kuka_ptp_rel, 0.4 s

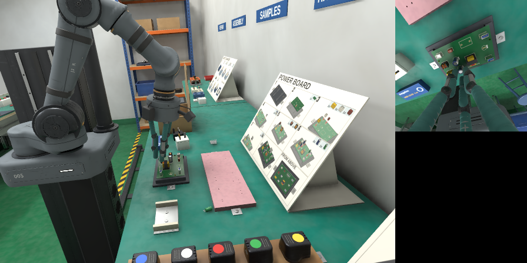R joints -54 -48 16 121 -9 61 152, 71 363 51, -7 -18 -98, 94 31 -12, 16. Torso joints 665. Base. Camera 775 440 396, -93 7 -36, 10 99 -7

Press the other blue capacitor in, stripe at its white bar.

PTP_REL {A1 -0.17, A2 -0.02, A3 -1.28, A4 -0.29, A5 -0.68, A6 1.77, A7 -0.13}
GRIP(10.0)
